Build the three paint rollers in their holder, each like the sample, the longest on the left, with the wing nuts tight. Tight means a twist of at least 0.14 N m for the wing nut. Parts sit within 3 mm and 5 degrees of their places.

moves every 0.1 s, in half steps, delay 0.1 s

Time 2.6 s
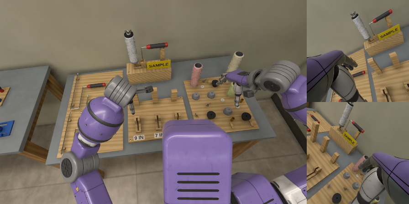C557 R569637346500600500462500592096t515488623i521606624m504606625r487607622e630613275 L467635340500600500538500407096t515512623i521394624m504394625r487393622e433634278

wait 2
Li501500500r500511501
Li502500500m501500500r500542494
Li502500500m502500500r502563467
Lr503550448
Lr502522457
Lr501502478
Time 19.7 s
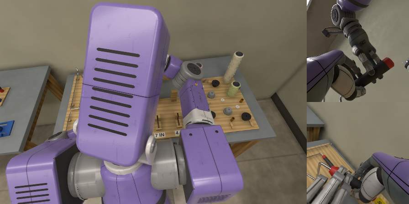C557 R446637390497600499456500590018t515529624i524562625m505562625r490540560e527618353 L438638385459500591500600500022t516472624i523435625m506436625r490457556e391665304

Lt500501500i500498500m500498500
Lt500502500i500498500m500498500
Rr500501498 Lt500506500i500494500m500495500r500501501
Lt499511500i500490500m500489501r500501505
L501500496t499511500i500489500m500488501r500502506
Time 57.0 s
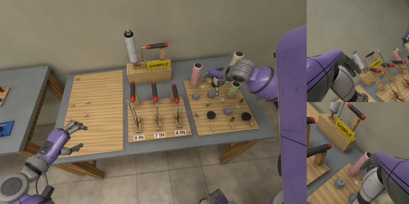C557 R565665379500600499463501593071t515488623i515605624m506543577r490540566e639635323 L426637302531581551480557421051t515486624i524420625m506421625r490460566e451633207

R502492500499504504500t500506501i499494501
R504482501500512510500t500512501i500489501
R515474499502522519500t500515501i500490500 L500500500
R527468499502532529500t500513500
R545470499501538535500t500512500i500492499
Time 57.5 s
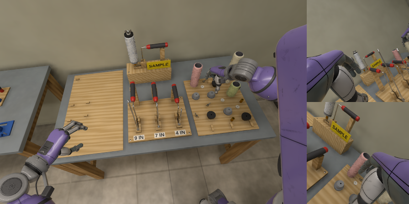C557 R566661379489599501475497597051t515502624i515591626m506543574r490540566e644635320 L426637302531581551480557421051t515486624i524420625m506421625r490460566e451633207

R564478499501540535500t500513500i500489500
R580492500500536531500t500513500i500488500e585456446
R586504500499526522500t500510500i500488500e576466438
R588514500500518518500t500503499i500495499e550512425
R602534503500510510500t500497500i500499500e533540413
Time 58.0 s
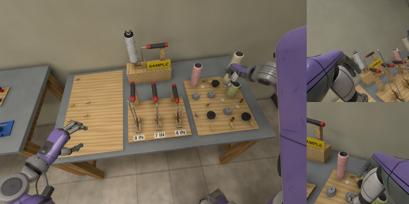C557 R582657379465594508505494600027t515519624i515576626m506543574r490540566e660628309 L426637302531581551480557421051t515486624i524420625m506421625r490460566e451633207

R615554506t500502500i500498500
R615570506500504500500t500506499i500493499r500500499
R605584504501506504500t501519496i502481495m500500497r500500497
R593596505501516513500t500501500i499500500m500500501r500501500
R583608505500526520500i499506502m500500501r500500501
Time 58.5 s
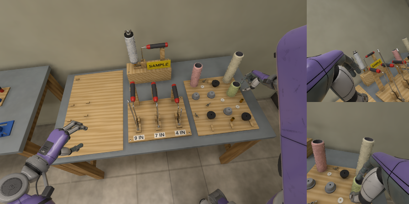C557 R613674381459590511513494599009t516529622i516562623m506543572r490540564e666640284 L426637302531581551480557421051t515486624i524420625m506421625r490460566e451633207

R562612505501532527500
R536604505502534529500
R509584506501528523500
R493560505500516512500
R489532504
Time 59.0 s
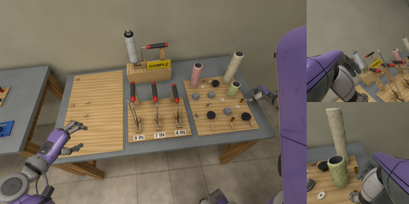C557 R624698382445580523537499593021t515522624i515572626m506543574r490540566e658652276 L426637302531581551480557421051t515486624i524420625m506421625r490460566e451633207

R496510501502502502500
hold
R500500500500500500500
Rt500502501i500497500
R498510502t500505501i500494500
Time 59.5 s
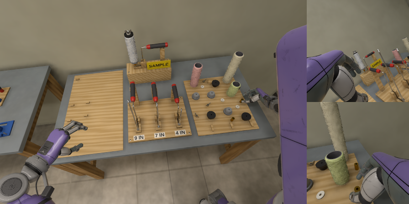C557 R623702383444579525540500592021t515522624i515572626m506543574r490540566e655654276 L426637302531581551480557421051t515486624i524420625m506421625r490460566e451633207

R498522500t500505500i500494500
R500528500t500506500i500494500
R500522500t500506500i500494500
R500514500t500505500i501493500
Rt500505500i501493500
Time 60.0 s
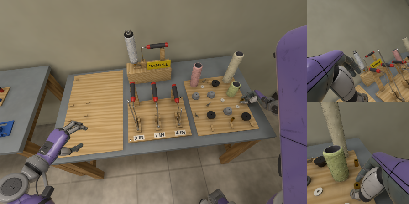C557 R622708383444579525540500592008t515530625i515563626m506543574r490540566e654655276 L426637302531581551480557421051t515486624i524420625m506421625r490460566e451633207

Rt500505500i501493500
Rt500503500i500498500
Rt500505498i500494498
Rt500509497i501490496m500500497r500500498
Rt501512496i502487495r500500497
